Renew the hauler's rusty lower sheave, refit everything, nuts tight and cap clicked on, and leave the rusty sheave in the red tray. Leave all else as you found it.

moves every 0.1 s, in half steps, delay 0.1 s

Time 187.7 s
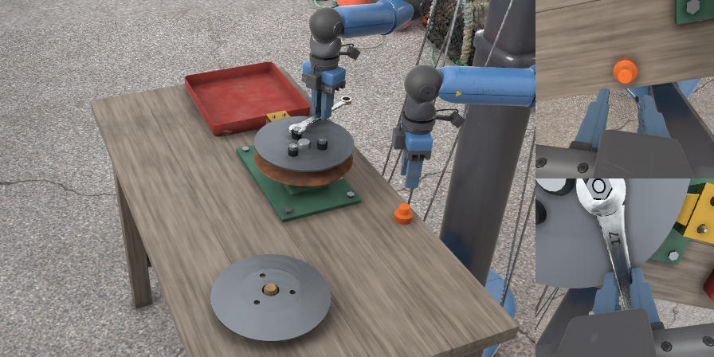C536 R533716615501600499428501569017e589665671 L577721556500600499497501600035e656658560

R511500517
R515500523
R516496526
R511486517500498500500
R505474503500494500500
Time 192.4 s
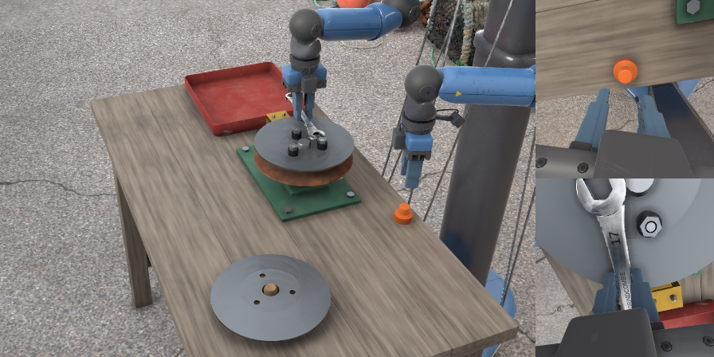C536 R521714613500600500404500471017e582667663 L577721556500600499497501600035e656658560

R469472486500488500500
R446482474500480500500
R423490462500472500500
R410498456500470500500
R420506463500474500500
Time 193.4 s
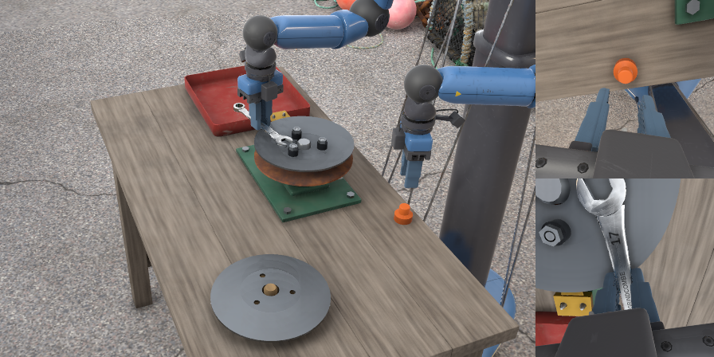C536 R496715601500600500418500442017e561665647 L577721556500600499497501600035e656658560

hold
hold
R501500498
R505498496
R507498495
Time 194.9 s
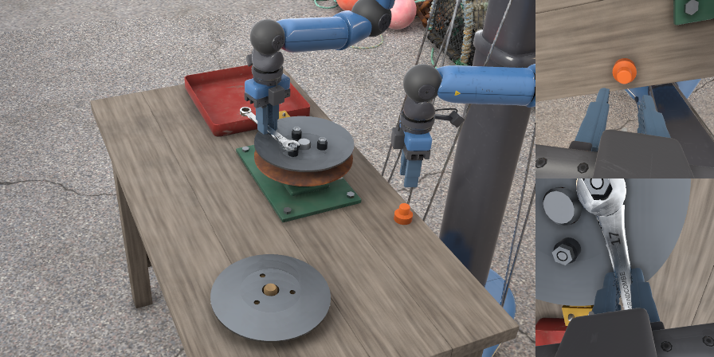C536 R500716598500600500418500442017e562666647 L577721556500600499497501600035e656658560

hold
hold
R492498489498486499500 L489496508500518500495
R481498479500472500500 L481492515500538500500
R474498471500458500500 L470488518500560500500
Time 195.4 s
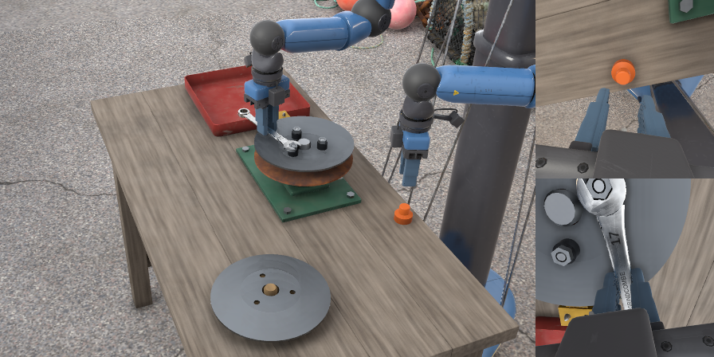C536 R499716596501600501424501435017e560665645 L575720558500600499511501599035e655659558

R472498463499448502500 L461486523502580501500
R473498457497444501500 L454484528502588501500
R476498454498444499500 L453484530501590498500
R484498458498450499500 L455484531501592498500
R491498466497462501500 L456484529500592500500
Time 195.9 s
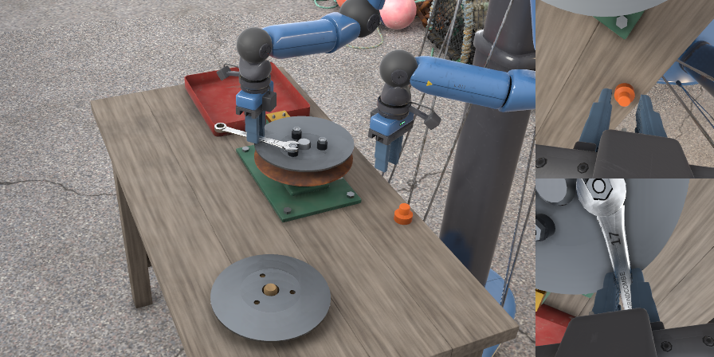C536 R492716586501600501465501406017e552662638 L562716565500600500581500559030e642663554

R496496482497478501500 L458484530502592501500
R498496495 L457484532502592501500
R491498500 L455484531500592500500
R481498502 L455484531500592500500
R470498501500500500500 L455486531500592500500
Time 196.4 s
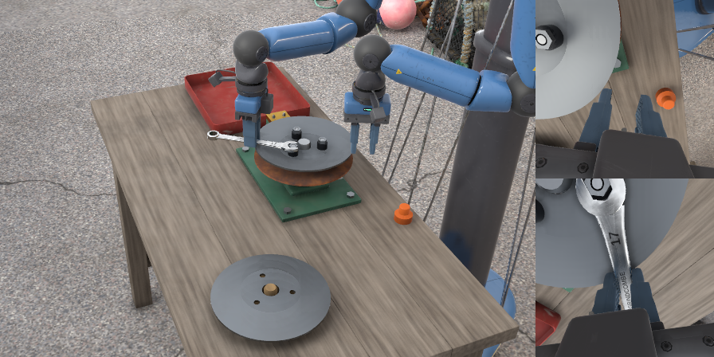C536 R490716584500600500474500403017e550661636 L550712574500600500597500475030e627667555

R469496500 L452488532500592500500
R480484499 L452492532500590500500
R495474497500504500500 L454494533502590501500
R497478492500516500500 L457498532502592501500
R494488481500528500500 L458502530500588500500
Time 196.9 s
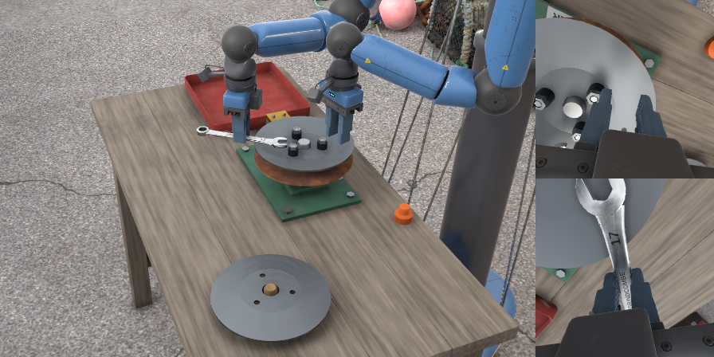C536 R485712583500600500469500405017e546659634 L537710582500600500542500409030e612667559

R486498470500542500500 L466510523500574500500
R480504460500552500500 L477518515502558501500
R479508458500556500500 L488524505502532501500
R480510456500558500500 L497524501499512502500
R482512457500560500500 L503514499
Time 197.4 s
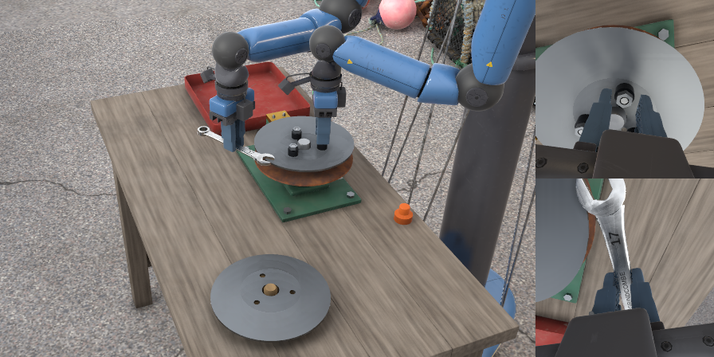C536 R480714573501600500428501430017e540653626 L531715586500600499499499400030e606667561

R481512459500558500500
R482510461499556502500
R483510464499552502500 L500500500500500500470
R485508472500540500500
R489504481500526500500
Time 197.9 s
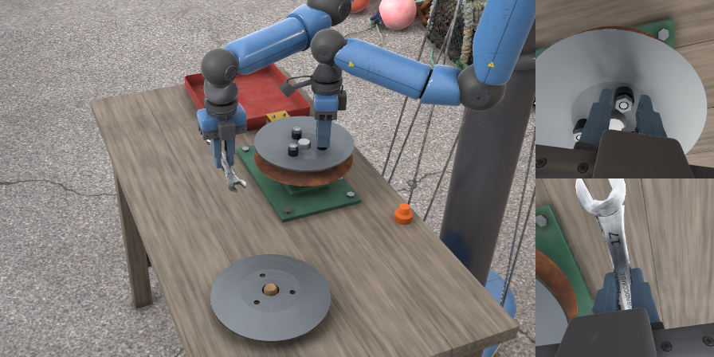C536 R475717563501600500404501473017e532645617 L531716586500600499499499400030e607667561

R496502491500514500500
hold
hold
L500498500
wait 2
L500498500500454500500
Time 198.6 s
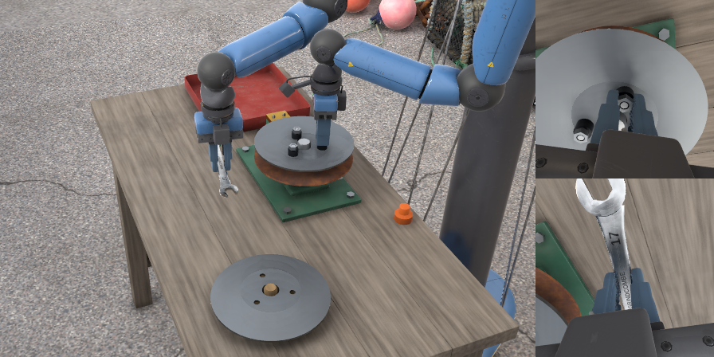C536 R475718562501600500402501479017e531643615 L531716586500600500499500400016e607667561

L500498500500408500500
L500498500500394500500
L500498500500392500500
L500498500500392500500
L500498500500392500500
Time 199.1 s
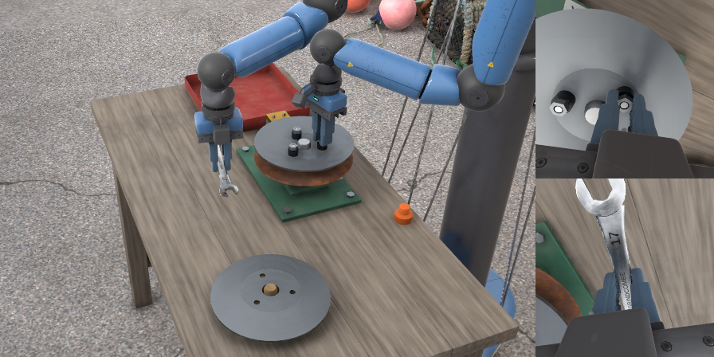C536 R475718562501600500402501479017e531643615 L531716586500600500575500434016e607667561

L500498500500392500500
L500498500500392500500
L500498500500392500500
L500498500500392500500
L500498500500392500500
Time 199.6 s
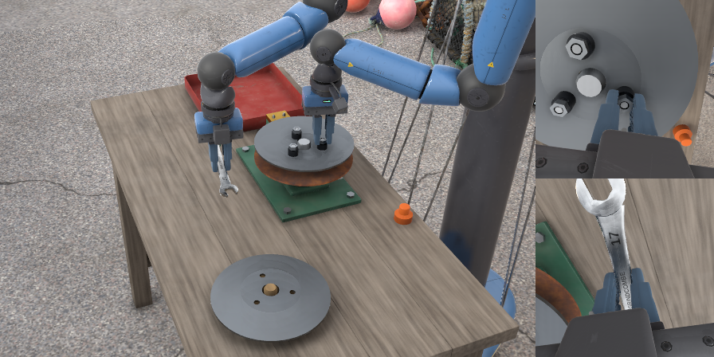C536 R475718562501600500402501479017e531643615 L531716586500600500595500531016e607667561

L500498500500394500500
L500498500500392500500
L500498500500392500500
L500498500500392500500
L500498500500392500500
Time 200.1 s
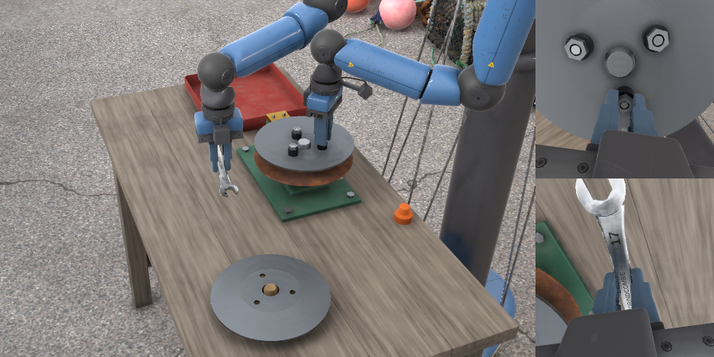C536 R475718562501600500402501479017e531643615 L531716586500600500523500597016e607667561

L500498500500392500500
L500498500500392500500
L500498500500394500500
L500498500500392500500
L500498500500392500500
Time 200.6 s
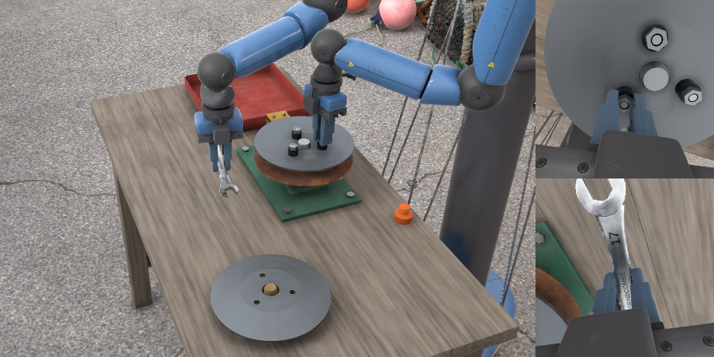C536 R475718562501600500402501479017e531643615 L531716586500600500436500577016e607667561

L500498500500392500500
L500498500500392500500
L500498500500392500500
L500498500500392500500
L500498500500392500500
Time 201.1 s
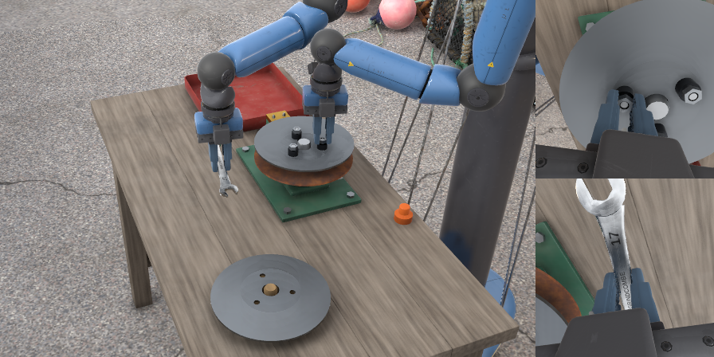C536 R475718562501600500402501479017e531643615 L531715586500600500403500474016e607667561

L500498500500392500500
L500498500500400500511
L500498500500438500500
hold
hold
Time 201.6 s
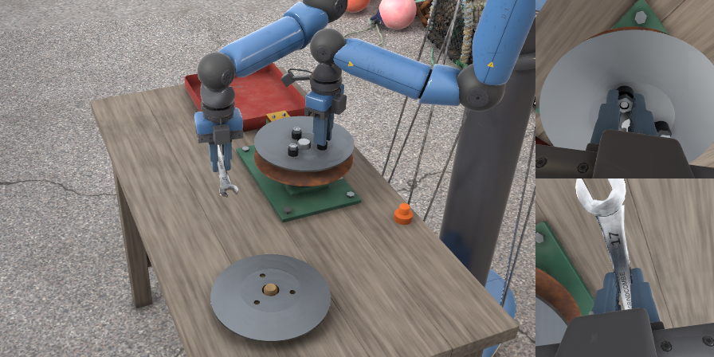C536 R475718562501600500402501479017e531643615 L531715586500600500450500413016e607667561

L501498498500500500500
hold
L502500501500508500500
L502500501500548500500
L502500501500592500500
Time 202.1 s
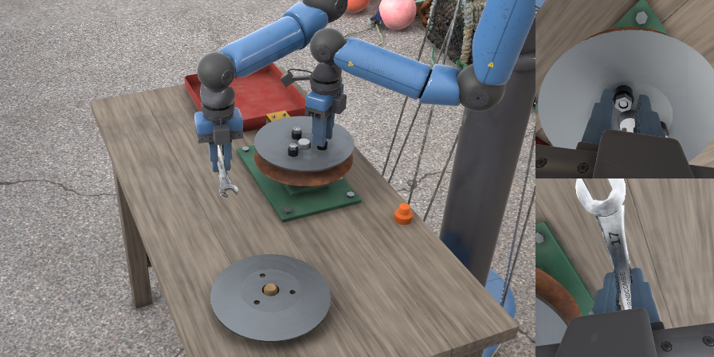C536 R475718562501600500402501479017e531643615 L531715586500600500444500417027e607667561

L500500500500610500500
L500500500500614500500
L500500500500614500500
L502498501500614500500
L502498501500614500500
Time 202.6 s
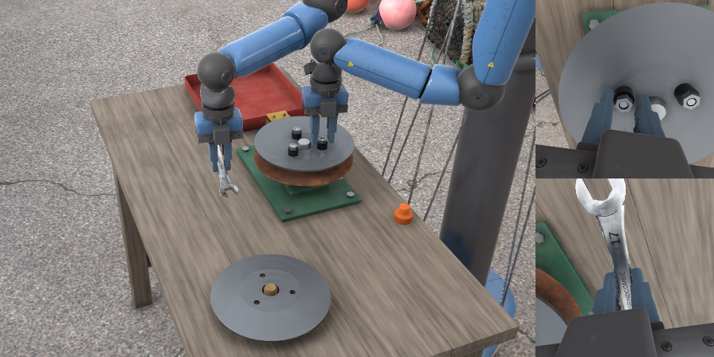C536 R475718562501600500402501479017e531643615 L531715586500600500400500507027e607667561

L500500500500614500500
L500500500500614500500
L500500500500614500500
L502500501500614500500
L502500501500614500500
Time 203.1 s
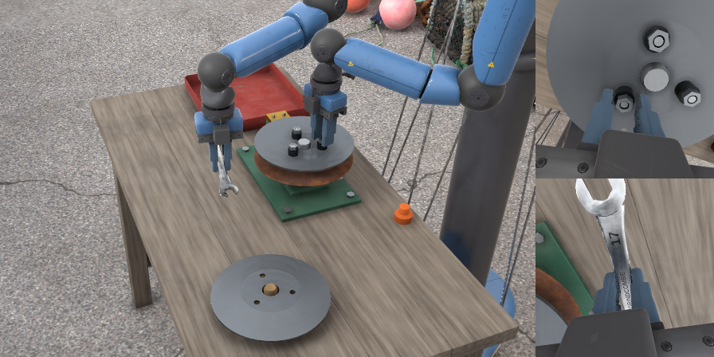C536 R475718562501600500402501479017e531643615 L531715586500600500460500592027e607667561

L500498500500614500500
L500498500500614500500
L500500500500614500500
L500500500500614500500
L500498500500614500500
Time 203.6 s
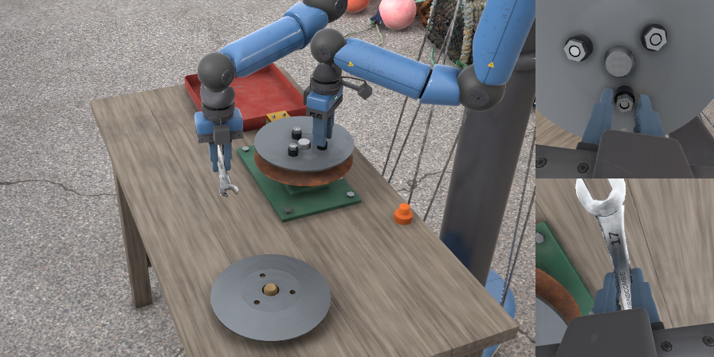C536 R475718562501600500402501479017e531643615 L531715586500600500563500578027e607667561

L502498501500614500500
L502500501500614500500
L500500500500614500500
L500500500500614500500
L500498500500614500500
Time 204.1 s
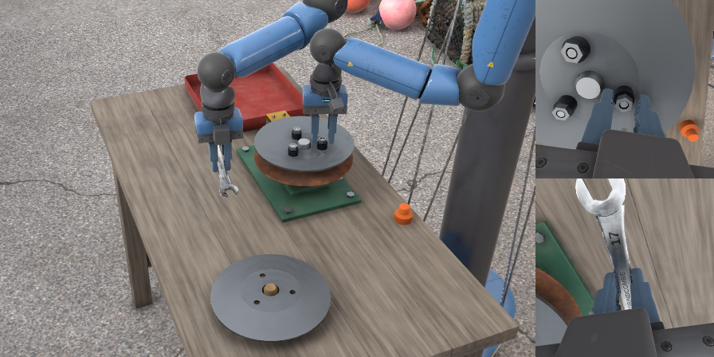C536 R475718562501600500402501479017e531643615 L531715586501600500598499480027e606667561

L500498500500614500500
L500500500502606501473
L500500500502566501500
L502498501499522502500
hold
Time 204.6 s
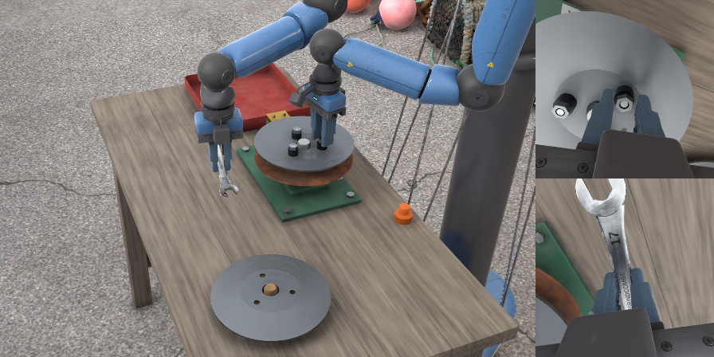C536 R475718562501600500402501479017e531643615 L531715586500600500551500414017e607667561

L502500501500500500500
hold
hold
hold
L502500501500452500500
L502500501500402500500
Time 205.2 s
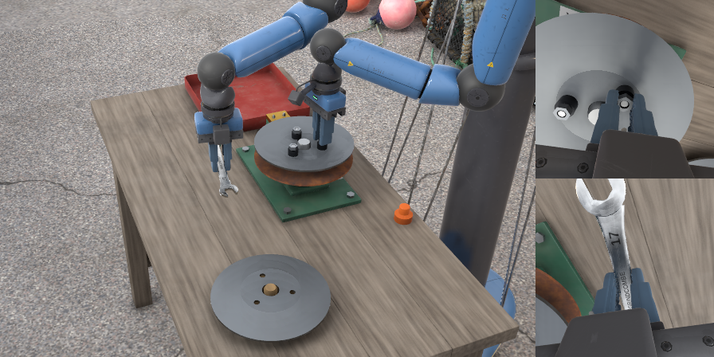C536 R475718562501600500402501479017e531643615 L531715586500600500563500422016e607667561

L502500501500388500500
L502500501500386500500
L502500501500386500500
L502500501500386500500
L500500500500386500500
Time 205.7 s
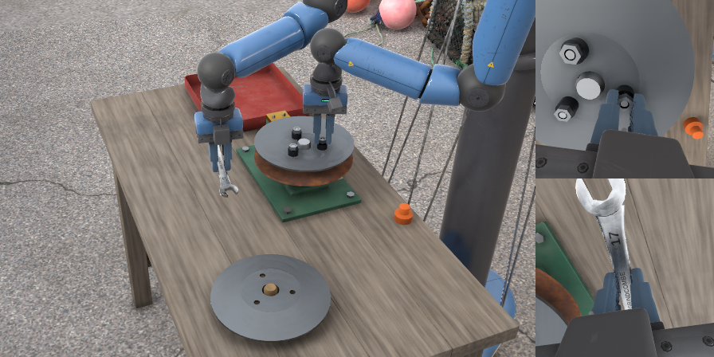C536 R475718562501600500402501479017e531643615 L531715586500600500598500519016e607667561

L500500500500386500500
L500500500500386500500
L500500500500386500500
R500498500 L500500500500386500500
L500500500500386500500
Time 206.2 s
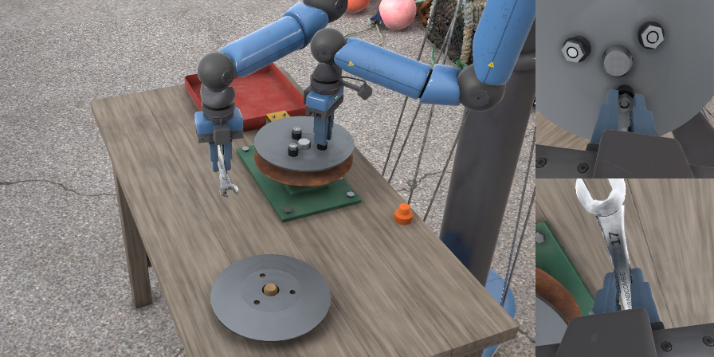C536 R475718562501600500402501479017e531643615 L531715586500600500529500596016e607667561

L500500500500386500500
L500500500500386500500
L500500500500384500500
L498500499500386500500
L498500499500386500500
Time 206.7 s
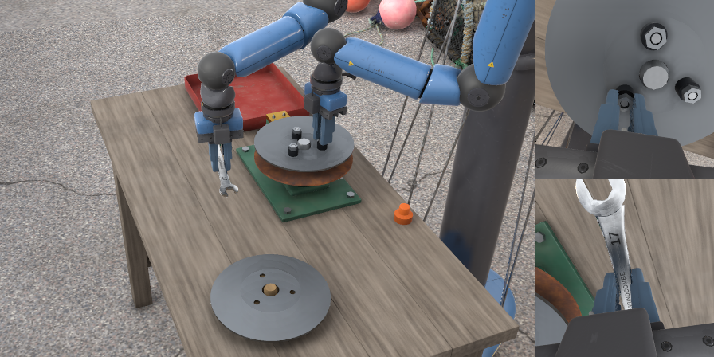C536 R475718562501600500402501479017e531643615 L531715586500600500428500570016e607667561

L498500499500386500500
L501500498500386500500
L501500498500386500500
L501500498500386500500
L501500498500386500500
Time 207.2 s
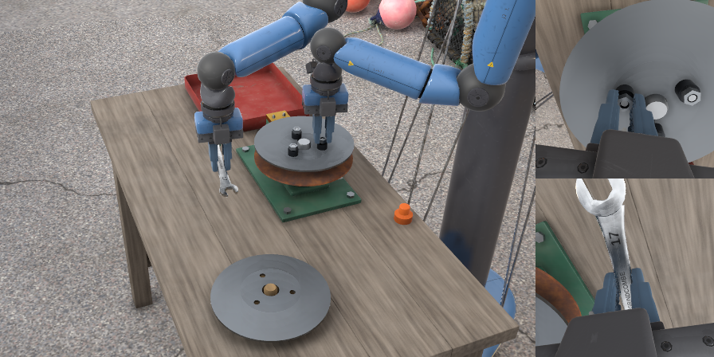C536 R475718562501600500402501479017e531643615 L531715586500600500405500469016e607667561

L501500498500386500500
L501500498500392500511
L501500498500434500500
L501500498500478500500
hold
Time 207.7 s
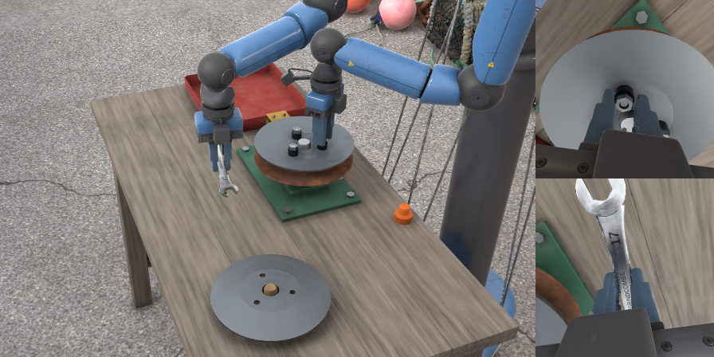C536 R475718562501600500402501479017e531643615 L531715586500600500451500413027e607667561

L502498501500508500500
L502498501500548500500
L499500502500592500500
L500500500500612500500
L500500500500614500500
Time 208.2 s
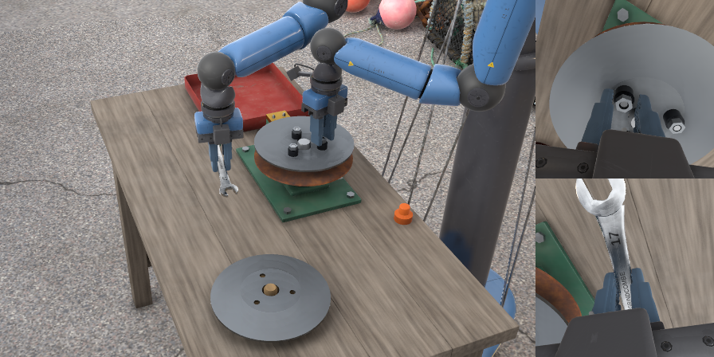C536 R475718562501600500402501479017e531643615 L531715586500600500411500455027e607667561

L500500500500614500500
L500498500500614500500
L502498501500614500500
L502498501500614500500
L500500500500614500500
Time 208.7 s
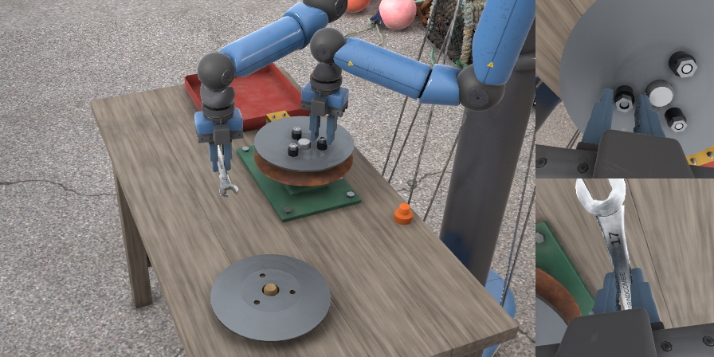C536 R475718562501600500402501479017e531643615 L531715586500600500418500558027e607667561

L500500500502614501500
L500500500502614501500
L500500500500614500500
L502500501500614500500
L502498501500614500500
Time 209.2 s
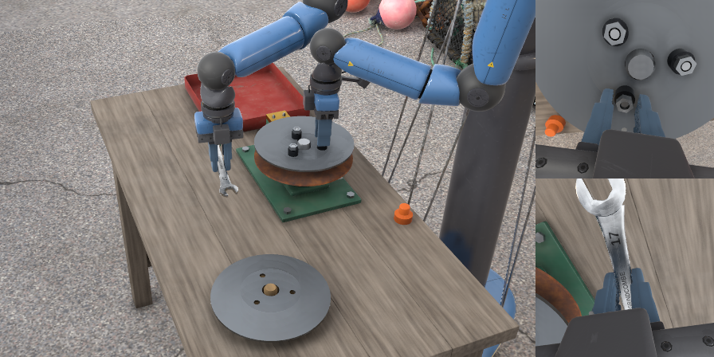C536 R475718562501600500402501479017e531643615 L531715586500600501513499599027e607667561

L500498500500614500500
L500500500500614500500
L500500500499614502500
L500500500499614502500
L502500501500614500500
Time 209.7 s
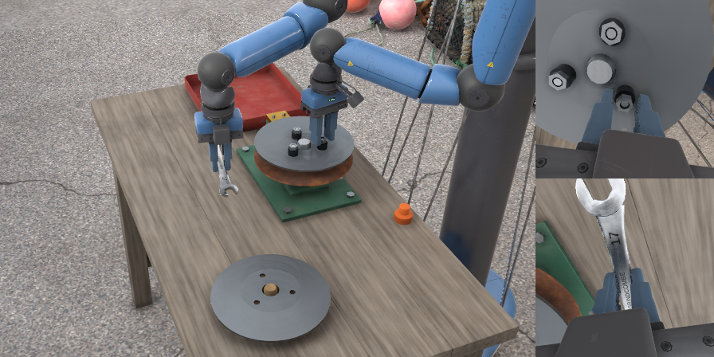C536 R475718562501600500402501479017e531643615 L531715586500600500594500534027e607667561

L502498501500614500500
L500498500500614500500
L500500500500614500500
L500500500500614500500
L500500500500606500473
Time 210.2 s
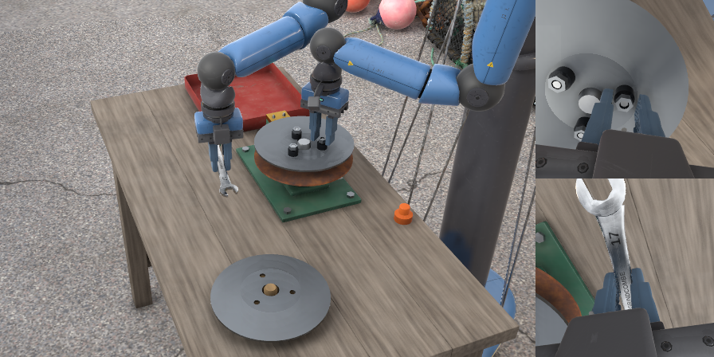C536 R475718562501600500402501479017e531643615 L531715586500600500573500432027e606667561

L500500500500566500500
hold
hold
L502498501500500500500
hold
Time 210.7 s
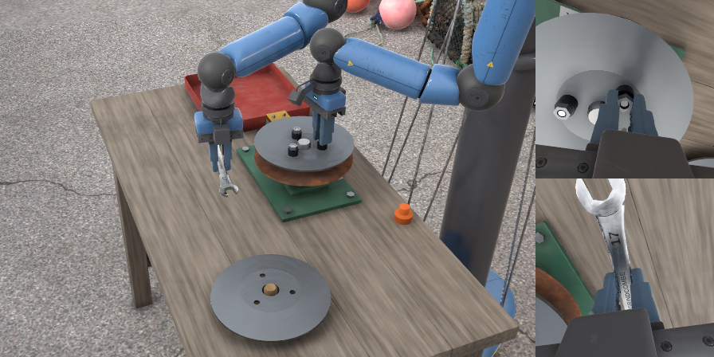C536 R475718562501600500402501479017e531643615 L531715586500600500551500414016e606667561

L502498501500492500500
L502498501500452500500
L502498501500408500500
L502498501500390500500
L502498501500386500500
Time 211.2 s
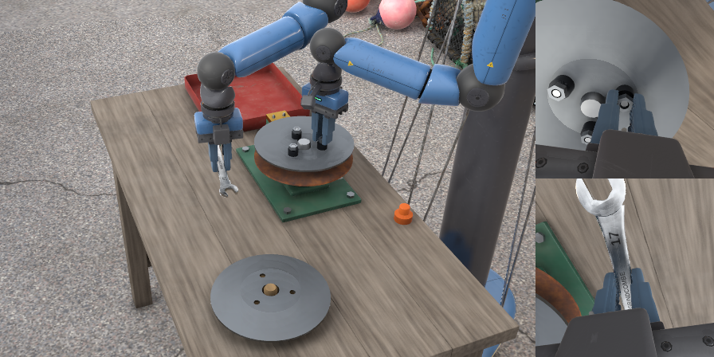C536 R475718562501600500402501479017e531643615 L531715586500600500590500455016e607667561

L502498501500386500500
L500498500500386500500
L500498500500386500500
L500498500500386500500
L500498500500386500500
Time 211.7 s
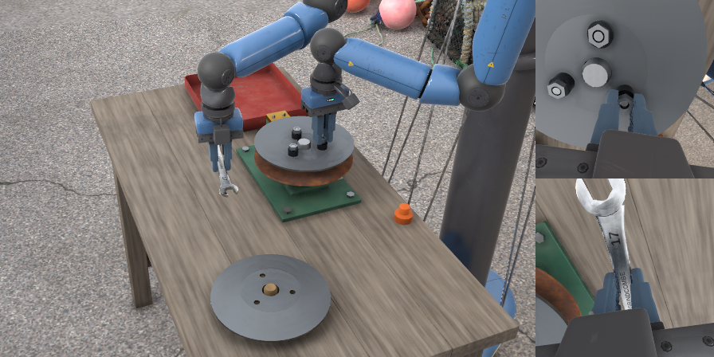C536 R475718562501600500402501479017e531643615 L531715586500600500581500559016e607667561

L500498500500386500500
L500498500500386500500
L500498500500386500500
L500498500500386500500
L500498500500386500500
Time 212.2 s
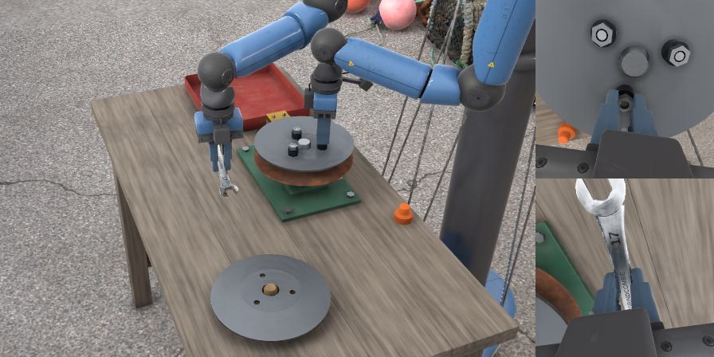C536 R475718562501600500402501479017e531643615 L531715586500600500485500599016e607667561

L500498500500386500500
L500498500500386500500
L500498500500386500500
L500498500500386500500
L500498500500386500500
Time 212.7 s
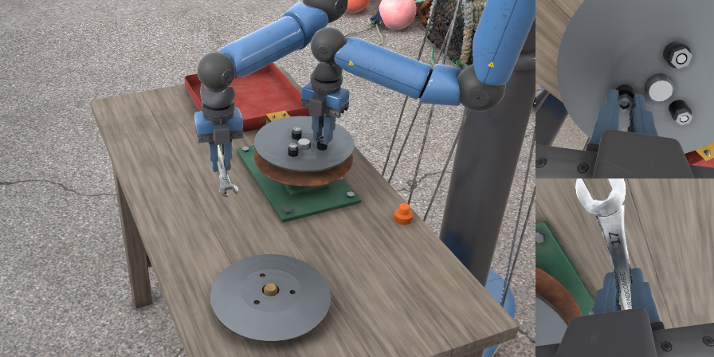C536 R475718562501600500402501479017e531643615 L531715586500600500405500533016e607667561

L501498498500386500500
L501498498500386500500
L501498498500386500500
L501498498500386500500
L501498498500394500511
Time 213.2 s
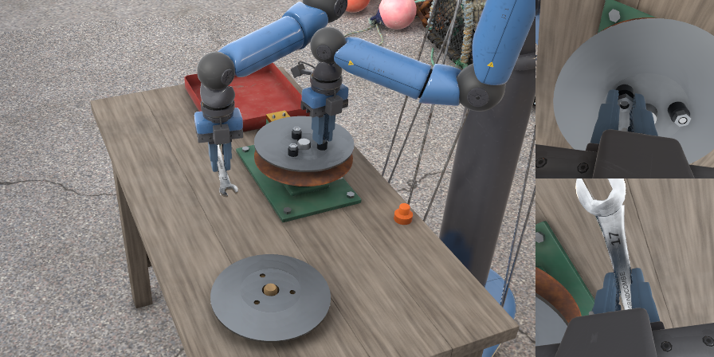C536 R475718562501600500402501479017e531643615 L531715586500600500427500431016e607667561

L501498498500434500500
L501498498500476500500
hold
hold
hold
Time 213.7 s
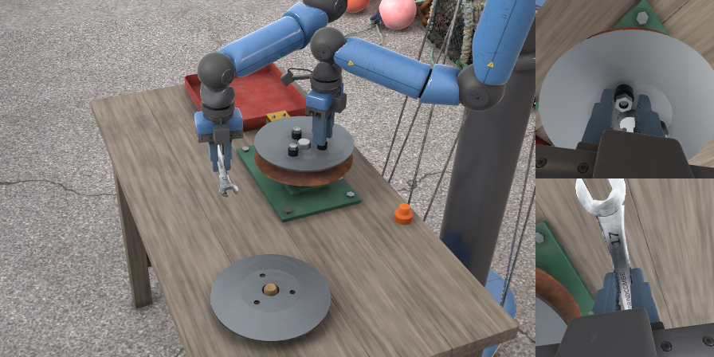C536 R475718562501600500402501479017e531643615 L531715586500600500451500413027e607667561

hold
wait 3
L501500503
hold
L502500501
hold
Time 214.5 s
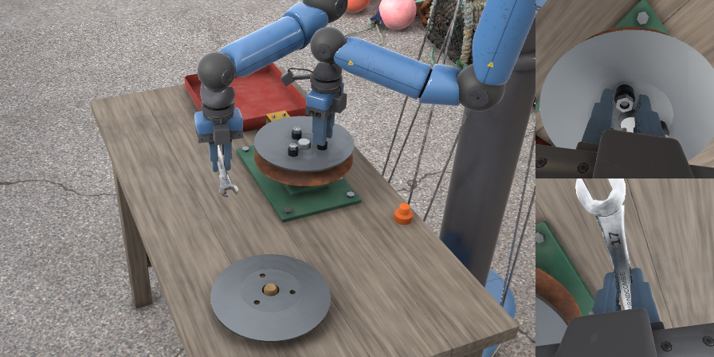C536 R475718562501600500402501479017e531643615 L531715586500600500451500413027e607667561

hold
L500500500500548500500
L500500500500598500500
L500498500500614500500
L500498500500612500500
L500500500500614500500
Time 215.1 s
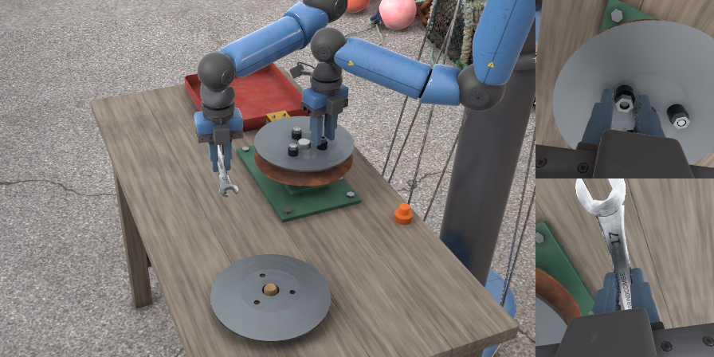C536 R475718562501600500402501479017e531643615 L531715586500600500407500464027e607667561

L502500501500614500500
L502500501500614500500
L500500500500614500500
L500500500500614500500
L500498500500614500500
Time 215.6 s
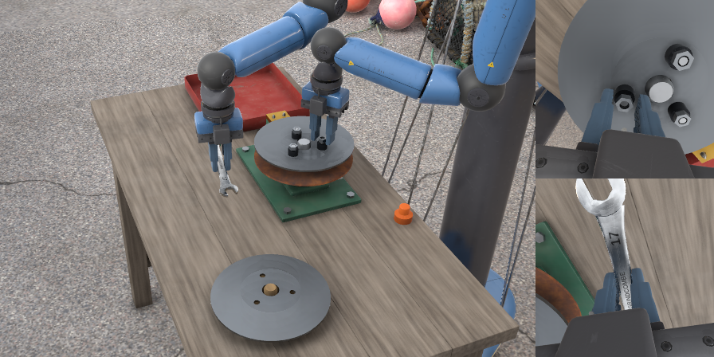C536 R475718562501600500402501479017e531643615 L531715586500600500425500566027e607667561

L502498501500614500500
L502500501500614500500
L500500500500614500500
L500500500500614500500
L500498500500614500500
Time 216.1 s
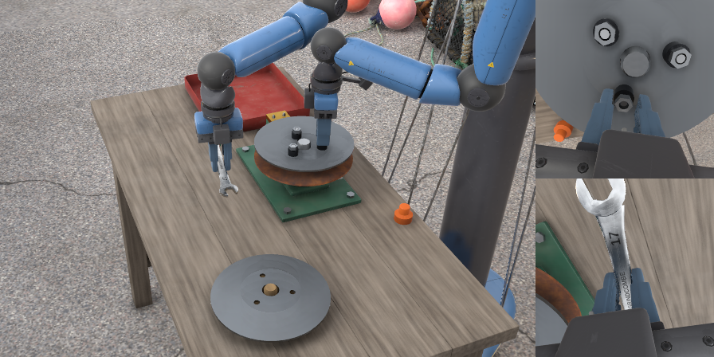C536 R475718562501600500402501479017e531643615 L531715586500600500514500599027e607667561

L502498501500614500500
L500500500500614500500
L500500500500614500500
L500498500500614500500
L500498500500614500500
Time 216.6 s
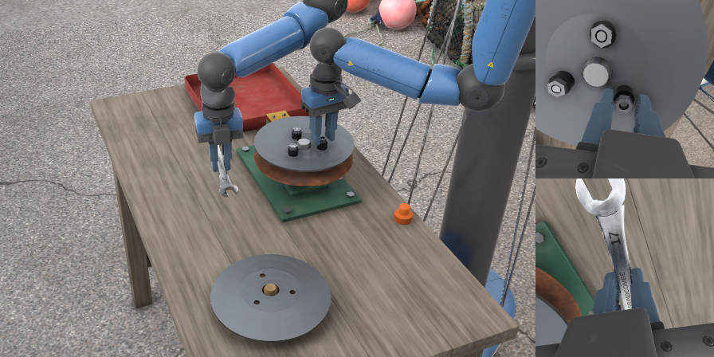C536 R475718562501600500402501479017e531643615 L531715586500600500597500523027e606667561

L500500500500614500500
L502500501500614500500
L502500501501614503500
L500500500502606501473
L500500500500566500500
